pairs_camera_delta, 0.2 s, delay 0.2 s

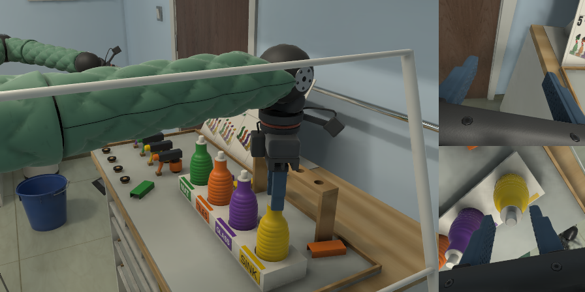R 95 84 674, -1 93 38, 1 38 -93, 42. L -279 -227 1473, 89 29 36, 24 37 -90, 78. Base. Camera 498, 0 -93 -38

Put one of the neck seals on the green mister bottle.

R: position x=+0 y=-6 z=-2 rotation rx=-0.1 ry=-1.4 rz=-0.5 grip=+1 | L: position x=+0 y=+0 z=+0 rotation rx=+0.0 ry=+0.0 rz=+0.0 | base forward=+0 left=+0 turn_left=+0.0
